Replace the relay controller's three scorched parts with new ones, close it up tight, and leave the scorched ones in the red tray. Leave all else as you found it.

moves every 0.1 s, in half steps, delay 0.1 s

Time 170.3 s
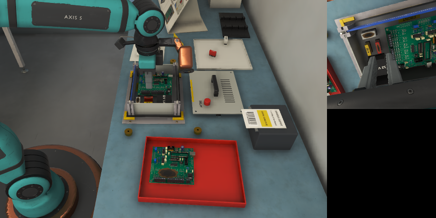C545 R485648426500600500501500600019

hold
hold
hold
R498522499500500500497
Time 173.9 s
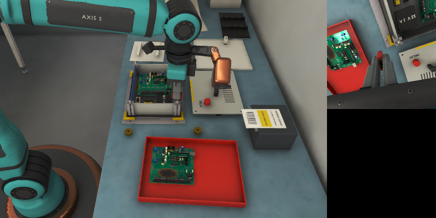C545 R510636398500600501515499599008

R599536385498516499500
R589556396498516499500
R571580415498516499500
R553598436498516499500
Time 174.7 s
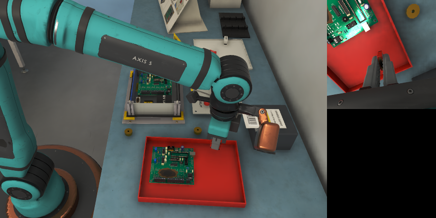C545 R534660370499600500533500595008

R498532499
hold
hold
R497500501
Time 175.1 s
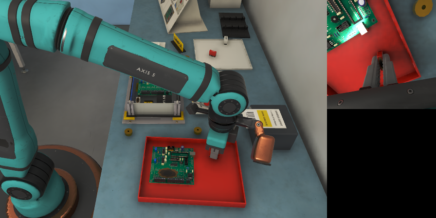C545 R534665370500600500533500594008

hold
hold
R498500499500500500515
hold
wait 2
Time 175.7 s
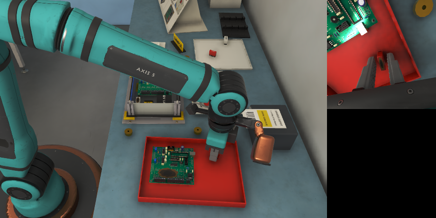C545 R534666370500600500533500594023

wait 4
R499498502
hold
hold
R499460502
R499422508500502500500
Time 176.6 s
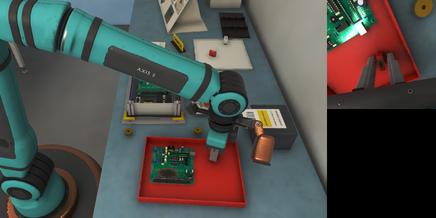C545 R534665370500600500533500594023

R502388530501504498500
R504384559500506500500
R509404597500506500500
R513432628500506500500
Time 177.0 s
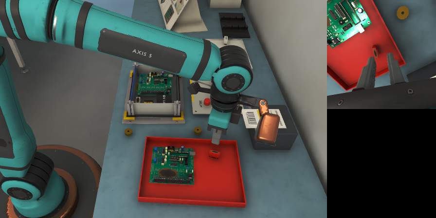C545 R535647378500600500536500593023

R514464648500506500500
R515484659500508500500
R516494661502508501500
R517498664502508501500
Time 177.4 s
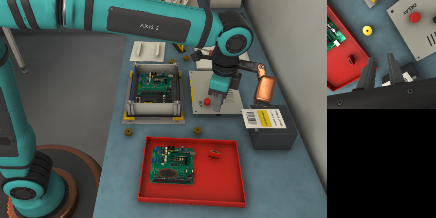C545 R538643403500600499539501592023

R517498664502506501500
R517500664502506501500
R517500664503506499500
R515500663503508499500
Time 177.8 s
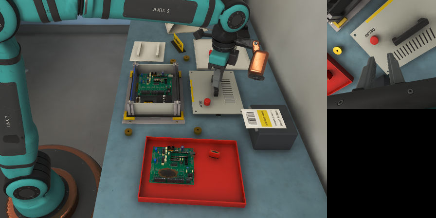C545 R541643430500600499543501590023

R515498663
R515498663502508501500
R518498662502506501500
R518500662502508501500
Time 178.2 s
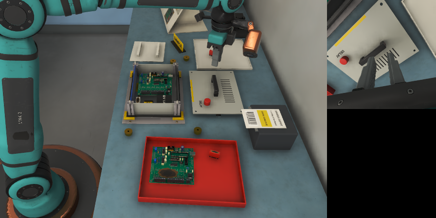C545 R543643454500600500546500589023

R518500662
R517504659502506501500
R515518652500506500500
R513536639501508498500
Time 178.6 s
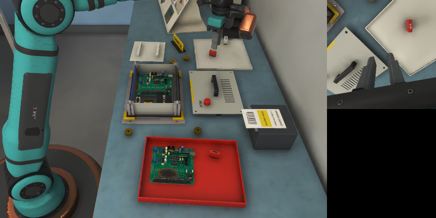C545 R547644483500600500550501587023

R509558605503508499500
R505568568503508499500
R502554530
hold
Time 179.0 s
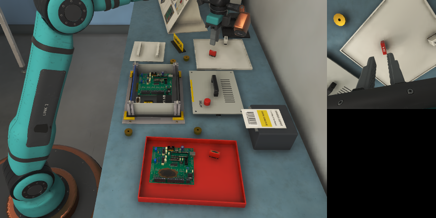C545 R549654498500600500553500585023

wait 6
R499496497
hold
hold
R499524497
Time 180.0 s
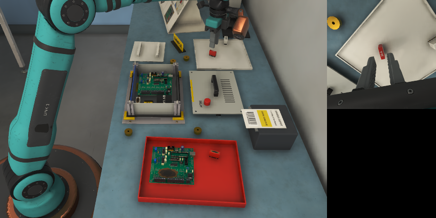C545 R549655498500600500553500584023

R500548500500498500500
R500562500
R498552499
R498530499
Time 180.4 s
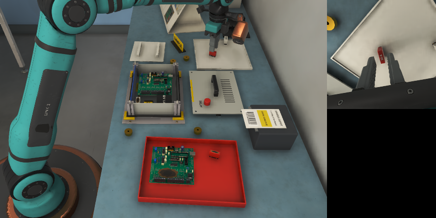C545 R549661498500600500553500585023

R497512497
hold
hold
hold
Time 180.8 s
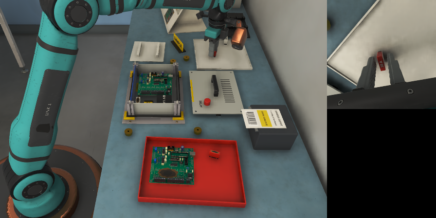C545 R549666498500600500553500585023

R498496499500500500478
hold
hold
hold
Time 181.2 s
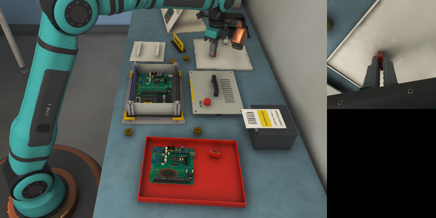C545 R549666498500600500553500585008

R498490499500498500500
R499460497500492500500
R497424497500480500500
R488388487500444500500
R473374473500406500500
